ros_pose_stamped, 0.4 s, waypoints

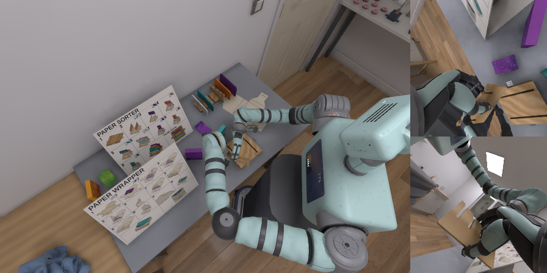R 330 -102 173, 7 71 -70, 10 70 71, 56, tips 13 4 105, 20 74 105, 5 71 105. L 362 -90 181, -46 -56 -69, -5 -76 65, 28, tips 12 -19 105, 20 -60 106, 5 -60 105. Base. Camera 400 288 1107, 8 -45 -89, -98 -18 1
right_pose: {position: {x: 0.3300, y: -0.1018, z: 0.1726}, orientation: {x: 0.060, y: 0.921, z: 0.386, w: 0.013}}
right_gripper: {position: 0.0564}
right_thumb: {thumb_x: 0.0126, thumb_y: 0.0036, thumb_z: 0.1047}
right_index: {index_x: 0.0204, index_y: 0.0737, index_z: 0.1052}
right_middle: {middle_x: 0.0048, middle_y: 0.0713, middle_z: 0.1050}
left_pose: {position: {x: 0.3616, y: -0.0902, z: 0.1808}, orientation: {x: 0.912, y: -0.105, z: -0.215, w: 0.333}}
left_gripper: {position: 0.0280}
left_thumb: {thumb_x: 0.0125, thumb_y: -0.0192, thumb_z: 0.1049}
left_index: {index_x: 0.0197, index_y: -0.0597, index_z: 0.1056}
left_middle: {middle_x: 0.0054, middle_y: -0.0598, middle_z: 0.1053}
base: {forward: 0.0000, left: 0.0000, turn_left: 0.000}

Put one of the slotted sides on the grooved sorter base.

right_pose: {position: {x: 0.3299, y: -0.1020, z: 0.1727}, orientation: {x: 0.060, y: 0.920, z: 0.386, w: 0.013}}
right_gripper: {position: 0.0411}
right_thumb: {thumb_x: 0.0137, thumb_y: 0.0233, thumb_z: 0.1038}
right_index: {index_x: 0.0195, index_y: 0.0616, index_z: 0.1052}
right_middle: {middle_x: 0.0047, middle_y: 0.0642, middle_z: 0.1040}
left_pose: {position: {x: 0.3617, y: -0.0901, z: 0.1810}, orientation: {x: 0.912, y: -0.105, z: -0.214, w: 0.333}}
left_gripper: {position: 0.0173}
left_thumb: {thumb_x: 0.0125, thumb_y: -0.0262, thumb_z: 0.1049}
left_index: {index_x: 0.0197, index_y: -0.0537, index_z: 0.1056}
left_middle: {middle_x: 0.0055, middle_y: -0.0548, middle_z: 0.1054}
base: {forward: 0.0000, left: 0.0001, turn_left: 0.000}
